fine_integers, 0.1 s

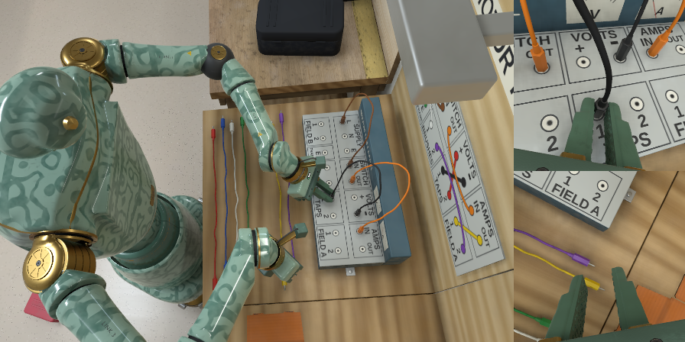R 527 -227 151, 35 1 -94, 61 -76 23, 26. L 646 -40 75, 66 -30 -69, -41 -91 1, 12. Base. Camera 513 -391 1109, -5 39 -92, 100 -6 -8
52716,-22668,15144,27899,10411,5102,2595,64564,-4033,7545,26822,-5738,11431,1194,0,0,0

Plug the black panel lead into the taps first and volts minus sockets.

52902,-22710,15086,27906,10414,5089,2595,64535,-4066,7064,27024,-5788,11013,0,-4,-1,-1
